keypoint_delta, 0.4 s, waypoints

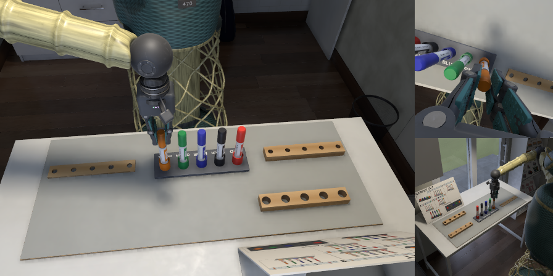R -103 618 548, 0 100 0, -99 0 -12, 19. Camera 781, 2 76 65, 100 -2 0

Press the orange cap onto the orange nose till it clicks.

R499516500482501497520501501
